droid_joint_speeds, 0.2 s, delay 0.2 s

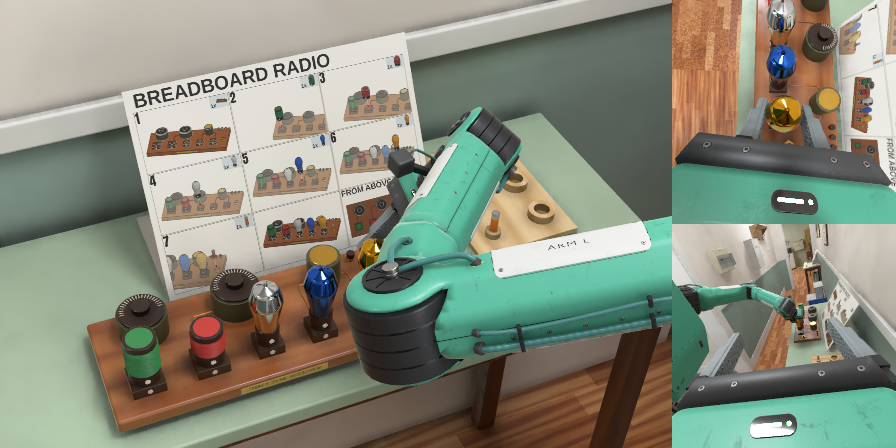R joints 27 37 8 119 -60 79 -30, 480 -225 461, 9 99 -7, 99 -10 -9, 110. L joints 64 55 -84 113 -142 105 124, 554 387 139, 24 59 -77, 92 -39 -1, 43. Torso joints 727. Camera -190 1024 1082, 59 -45 -67, -60 -80 1

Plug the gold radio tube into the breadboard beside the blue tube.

[0.00, 0.00, 0.00, 0.00, 0.00, 0.00, 0.00, 0.00, -0.03, -0.01, -0.01, -0.02, -0.03, -0.03, 0.02, 0.72, 0.000]
